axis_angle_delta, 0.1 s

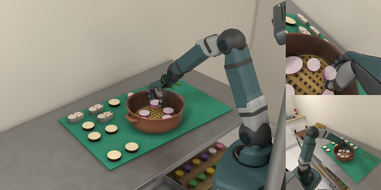R 572 -187 77, 0 0 -100, 93 -37 0, 44, tips 17 16 124, 21 76 125, 4 75 125. Base. Camera -178 1218 1080, 43 -74 -52, -86 -50 0

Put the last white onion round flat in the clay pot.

position: 0.0 0.0 -3.0; rotation: -0.36 -0.93 -0.01 0.1; gripper: 2.9; thumb: -0.1 0.8 -0.1; index: 0.0 -0.5 -0.1; middle: 0.0 -0.2 -0.1
base: 0.0 0.0 0.0
